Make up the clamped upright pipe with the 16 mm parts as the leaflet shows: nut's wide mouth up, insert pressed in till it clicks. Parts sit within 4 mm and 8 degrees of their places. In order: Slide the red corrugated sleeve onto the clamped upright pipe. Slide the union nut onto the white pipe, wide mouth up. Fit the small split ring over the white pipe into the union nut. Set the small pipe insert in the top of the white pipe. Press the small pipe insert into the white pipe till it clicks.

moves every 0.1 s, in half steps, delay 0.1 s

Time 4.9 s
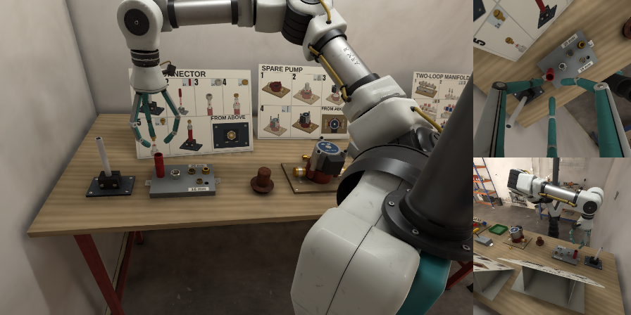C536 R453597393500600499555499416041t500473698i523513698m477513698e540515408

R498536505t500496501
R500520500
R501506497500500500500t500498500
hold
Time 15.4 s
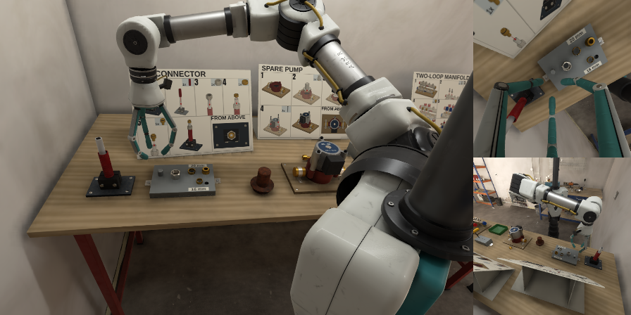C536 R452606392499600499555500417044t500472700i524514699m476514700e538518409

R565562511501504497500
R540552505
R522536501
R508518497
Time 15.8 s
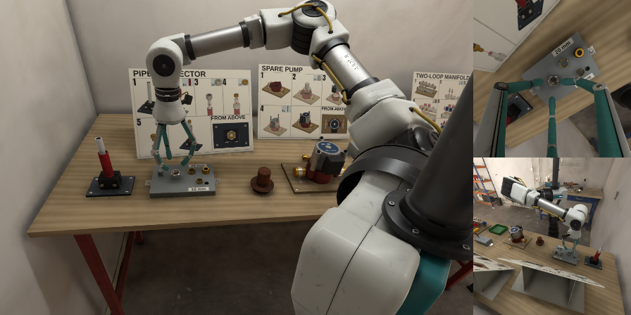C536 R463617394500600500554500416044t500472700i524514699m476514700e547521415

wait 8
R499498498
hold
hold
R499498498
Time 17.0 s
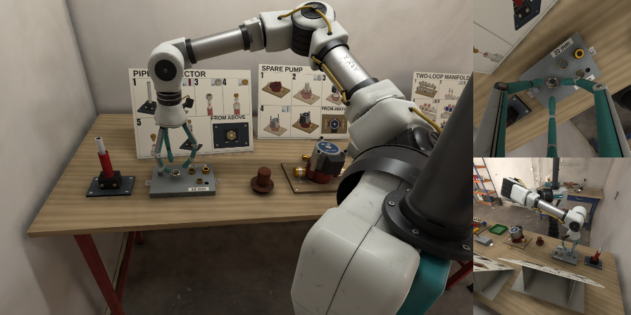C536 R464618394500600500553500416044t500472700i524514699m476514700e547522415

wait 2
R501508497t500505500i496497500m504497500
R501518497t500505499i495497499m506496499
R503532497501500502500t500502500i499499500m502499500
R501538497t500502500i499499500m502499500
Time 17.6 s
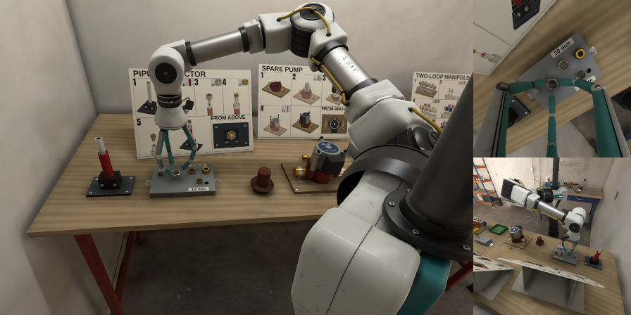C536 R464621394500600500553499415034t500476699i520512699m480511699e547523415

R501534497t500506499i494496499m506497498
R501524497t500502500i498499500m503498500
R501512496t500499500i501501500m499501500
R501504497i503502501
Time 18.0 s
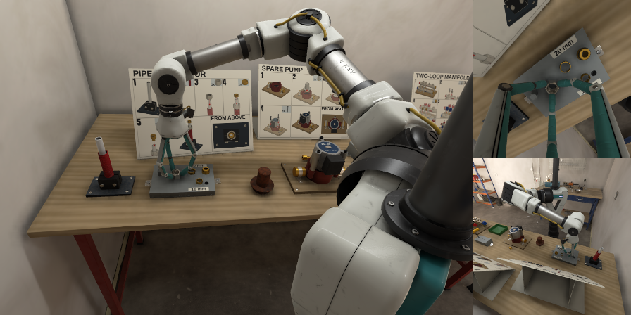C536 R464627394500600500553500416028t500479699i518510699m483510699e546526416

hold
Rt500502500i499499500m502499500
Rt500504500i496498500m504498500
Rt500504500
Rt500504500i496498500m503498500
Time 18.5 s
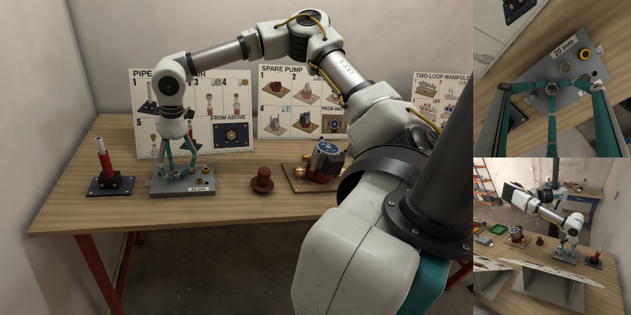C536 R464627394500600500554500416029t500479699i519511699m482511699e546526416

Rt500504500i496498500m503498500
Rt500503499i496497499m504497499
Rt500506498i492495497m509495497
hold
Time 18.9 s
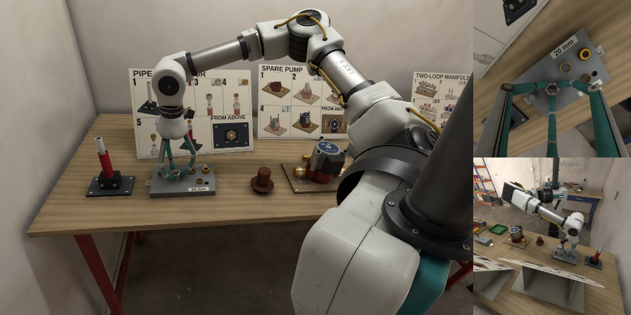C536 R464627394500600500554500416024t500482700i516510700m484510700e546526416

Rt500507498i491495497m509494497
hold
hold
R499484496m509495497
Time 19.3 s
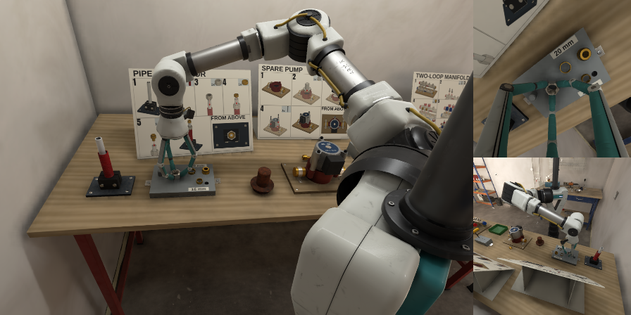C536 R464627394500600500553500416023t500482699i515509699m485509699e546526416

R499464496e504482494
R494432496500498500500
R487404494
R474386492500496500500
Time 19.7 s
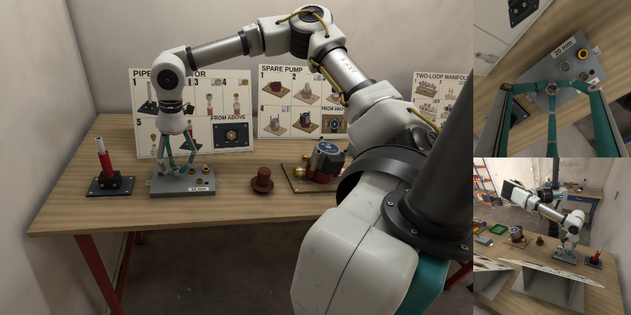C536 R464622394500600500554500416023t500482699i515509699m485509699e547523415

R462382488500494500500
R445388483
R428396481502494499500
R411410476502494499500
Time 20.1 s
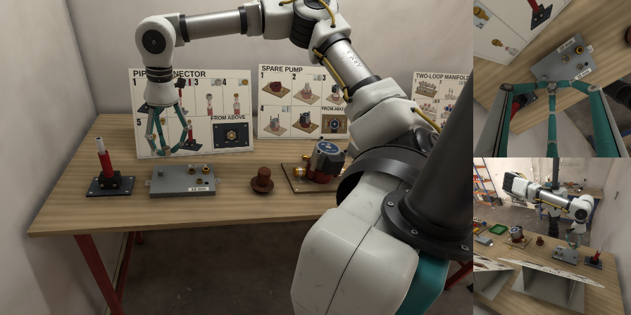C536 R458602393499600500556500417023t500482699i515509699m485509699e545516411

R400426474500492500500e409490441
R388444471500492500500
R384462471500494500500
R388480471500496500500
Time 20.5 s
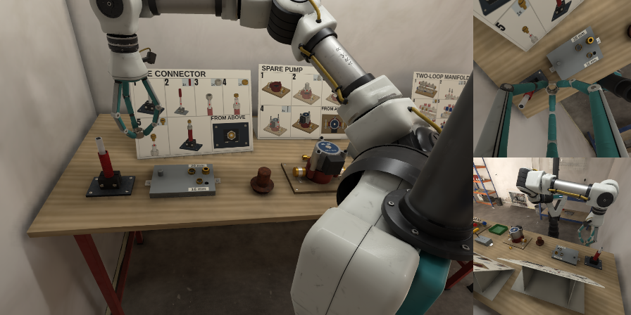C536 R440587389500600500560500420023t500482699i515509699m485509699e529514400

R398490476503496501500
R424496482
R450500486
R476500492501500502500
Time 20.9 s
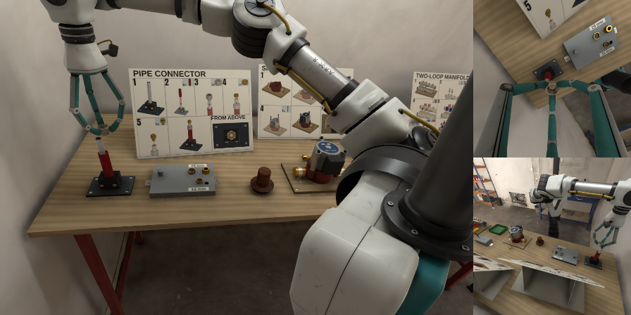C536 R422585385501600500562499421023t500482699i515509699m485509699e511520386

hold
hold
hold
hold
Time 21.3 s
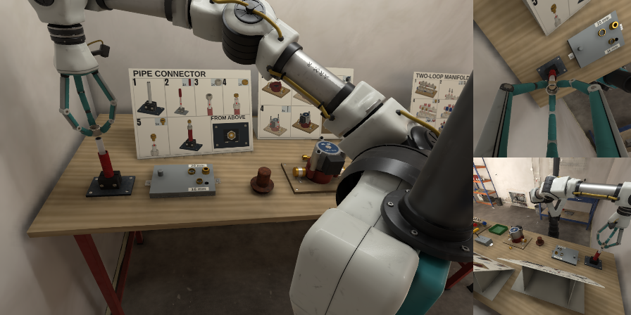C536 R418586384500600500562500422023t500482699i515509699m485509699e508522384

hold
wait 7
R503508497
R503516497
R501522497
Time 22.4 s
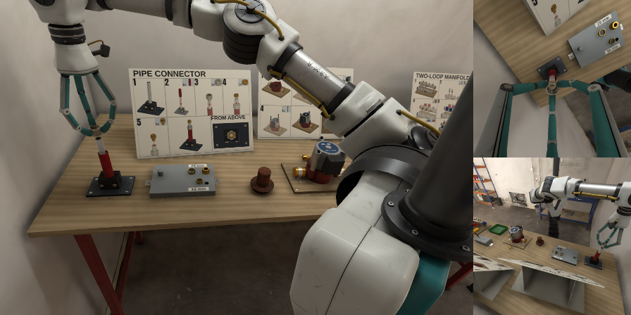C536 R418586384500600500562500422023t500482699i515509699m485509699e508522384

R501522497
R501526497
R501532497
R501542497
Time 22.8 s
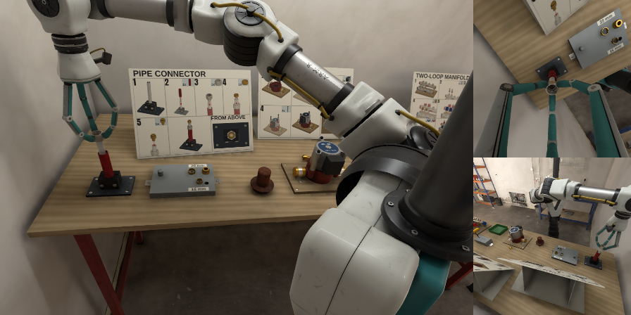C536 R419590384500600500562500421023t500482699i515509699m485509699e509523386

R501546497
R501538497
R501526496
R501512496
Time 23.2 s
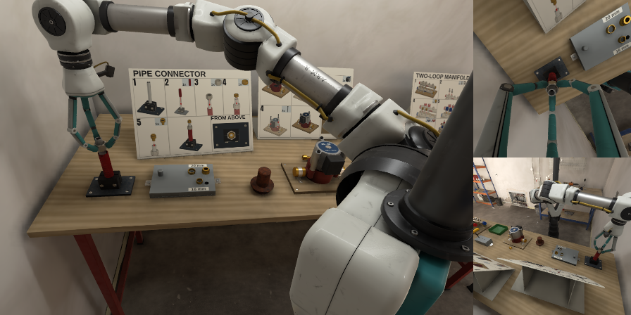C536 R419598384500600500562500422023t500482699i515509699m485509699e509526388

hold
hold
hold
R501500496t500505499i494496498m507496498
Rt500502499i498499499m502499499
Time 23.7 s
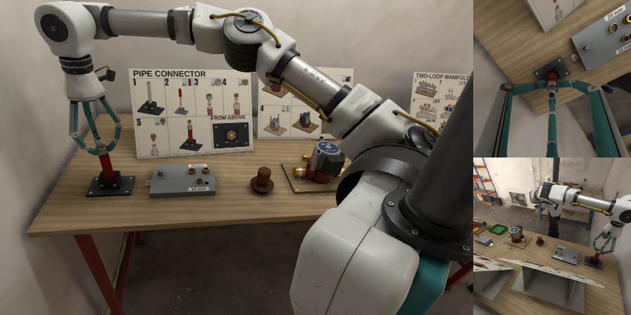C536 R419600384500600500562500421023t500482699i515509699m485509699e509527388

Rt500499500i501500500m499500500
R501496497t500499500i501501500m499501500
R501482497t500498500i501501500m498501500
R503466497t500498500i502501500m498501500
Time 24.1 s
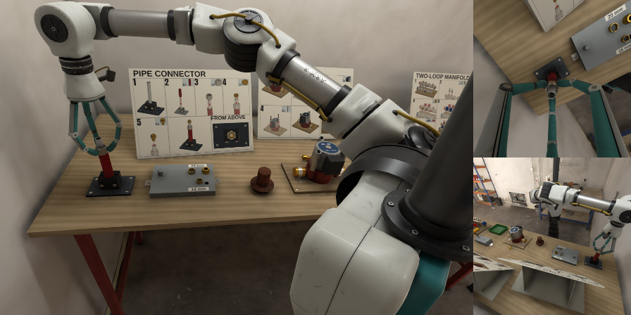C536 R419600384500600500562500422026t500481699i517510699m483510699e509527388

R512448498t500496500i503502500m497502500
R529444498i503502500m497502500
R563458503t500497500
R598484506i501501500e588452563
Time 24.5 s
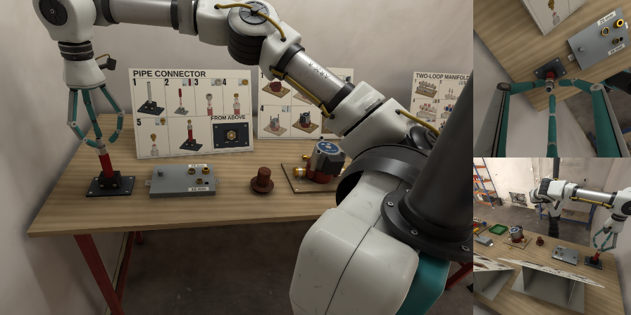C536 R422592384500600500562500422034t500477699i520512699m480512699e511523388

R620506509i501500500m499500500
R628520508
R627532506
R625540507
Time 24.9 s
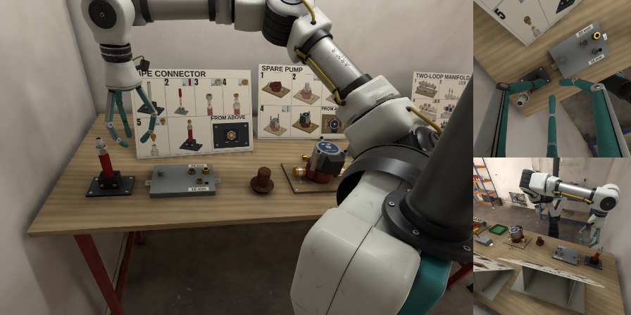C536 R443593386500600500562501421036t500476699i521512699m479512699e529515401

R621544506
R618550505
R615558507
R610566506
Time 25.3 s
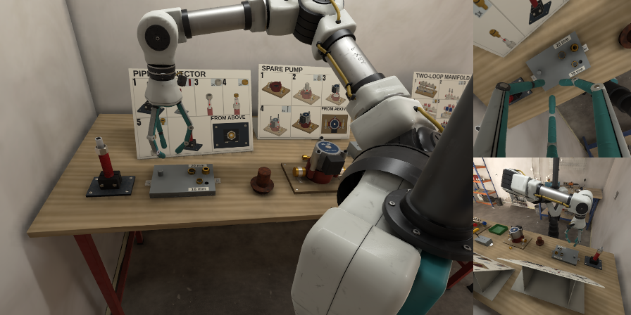C536 R465602388499600500562501421036t500476699i521512699m479512699e548514411

R595570505e573526534
R575572503e555524525
R547560501
R525544498
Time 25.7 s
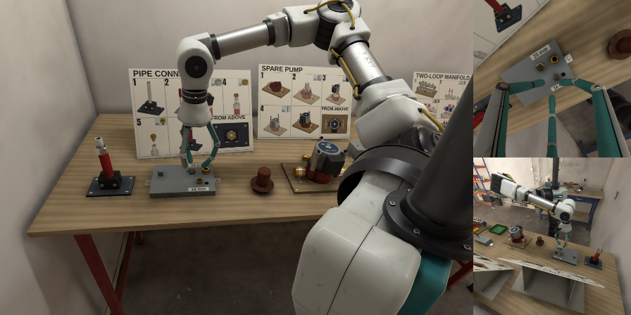C536 R481615390500600500562500421036t500476699i521512699m479512699e561518418

R508524497
hold
hold
hold
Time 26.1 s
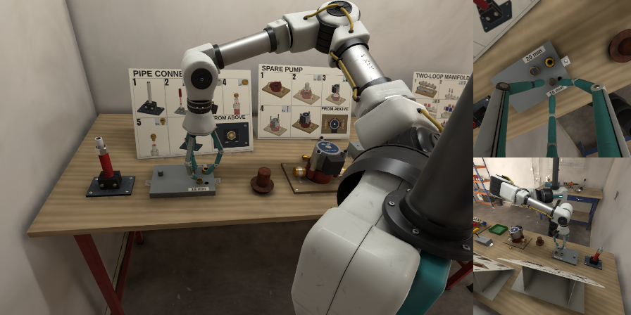C536 R483620390500600500562500421036t500476699i521512699m479512699e563520419

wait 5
R499496498
hold
hold
R499508498t500504500i496498500m504498500
R501520497t500504500i495497499m505497499
R501534497501500502500t500501500i499499500m501499500
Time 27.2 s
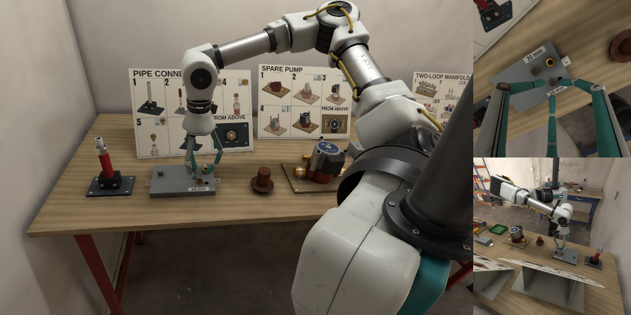C536 R483620390500600500562500421032t500478699i519511699m481511699e563521419

R501538497t500501500i498499500m502499500
R501532497t500504499i495497499m504497499
R499524498t500501500i499499500m501499500
R499514498t500503499i496498499m504497499
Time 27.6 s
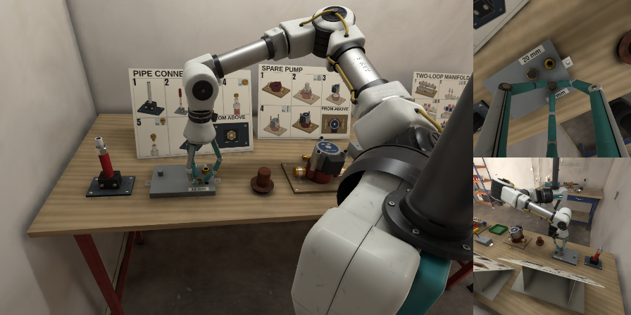C536 R483627390499600500562500422023t500481699i515508699m485509699e562523420

Rt500499501i503502501m498501501
hold
Rt500500501i499500501m501500501
Rt500504500i497498500m504498500
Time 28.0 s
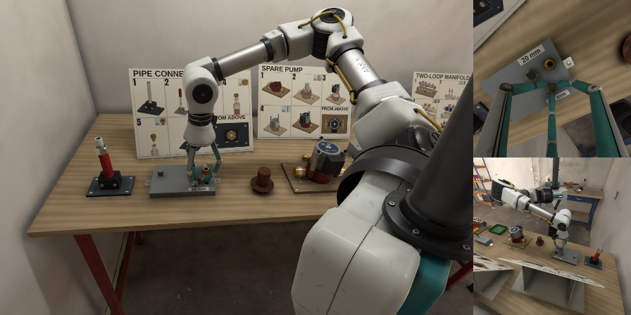C536 R483628390499600500562500422025t500481699i516509699m484509699e561524420

Rt500505500i496498500m504498500
Rt500505500i496498500m504498500
Rt500502499i496498499m504498499
Rt500503498i495497498m505497498
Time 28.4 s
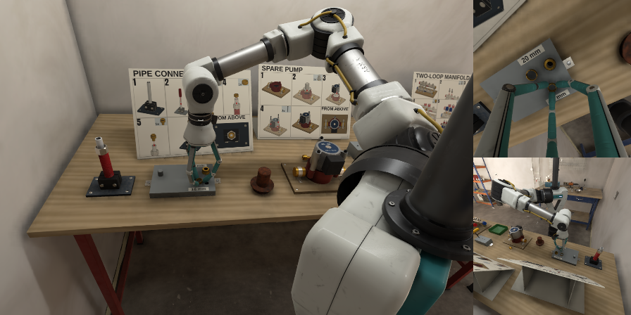C536 R483628390499600500562500422018t500485700i513508700m487507700e561524420

hold
hold
hold
R499484498
R499468496
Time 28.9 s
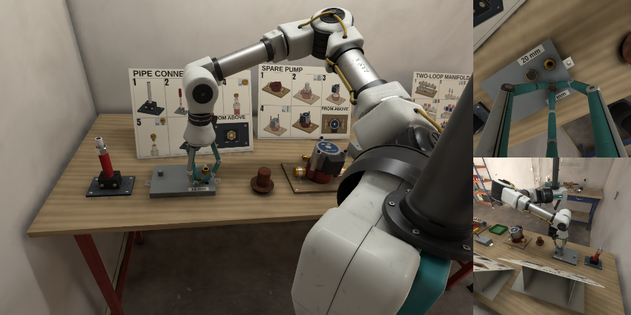C536 R483628390499600500562500422017t500485699i513507699m488507699e561524420

R494438496
R488416496
R473398495e498460482
R459392493e483456476
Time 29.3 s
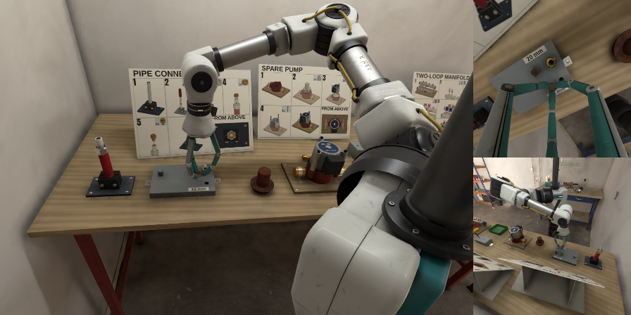C536 R482619390499600500562501421017t500485699i513507699m488507699e563521419

R442396491
R428404489
R413416488
R404428487
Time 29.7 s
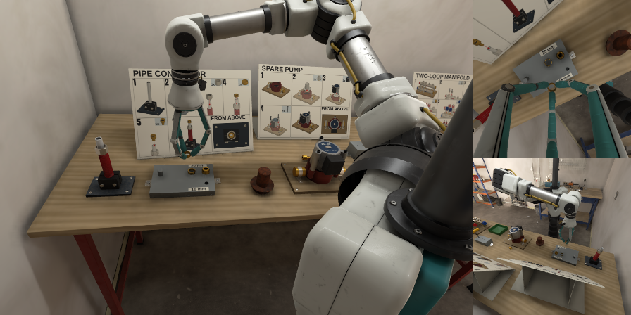C536 R473601389499600500562500421017t500485699i513507699m488507699e557513414

R395440486
R392452487500500500500
R387462487
R385472487
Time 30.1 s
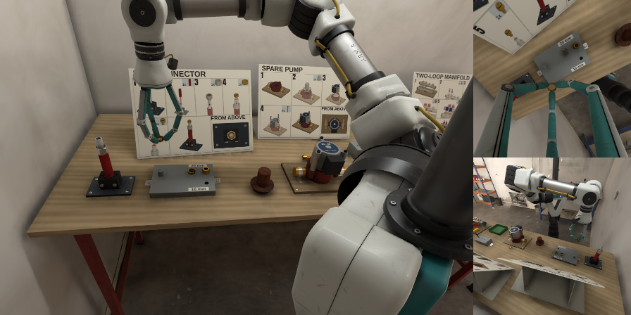C536 R454589387500600500562500422017t500485699i513507699m488507699e541511407

R383482486502500499500
R385488485
R393496485
R407502488
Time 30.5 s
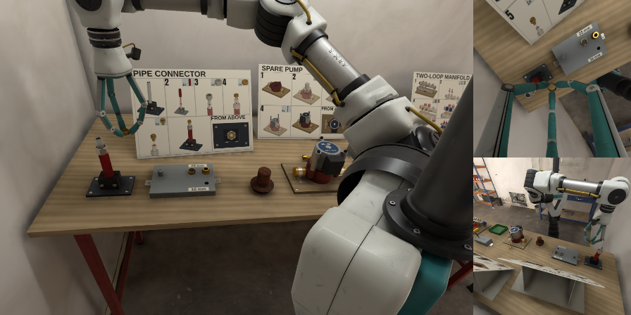C536 R433586385501600500562499422017t500485699i513507699m488507699e522515395

R432502492
R456502496
R480500497
R493500498
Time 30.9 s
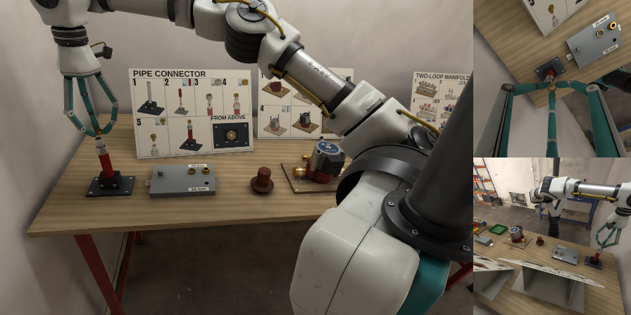C536 R419586384501600500562499422017t500485699i513507699m488507699e508522385

R499498498501500502500
Rt500502500m504497498
hold
hold
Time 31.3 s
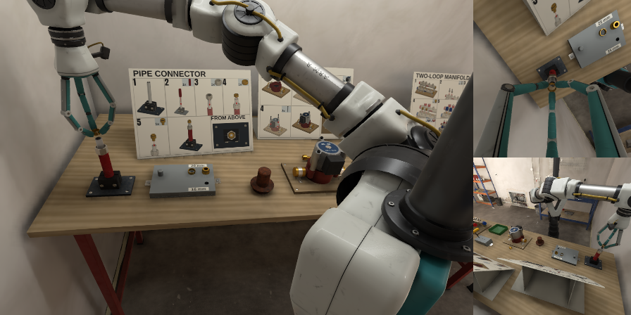C536 R418587384500600500562500422017t500485699i513507699m488507699e508522384

hold
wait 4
R502498495
hold
hold
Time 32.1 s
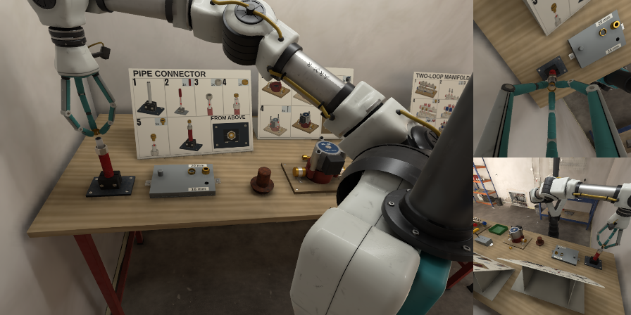C536 R418587384500600500562500422017t500484699i513507699m488506699e508522384

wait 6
R501508497
R503518497
R503522497
R501522497
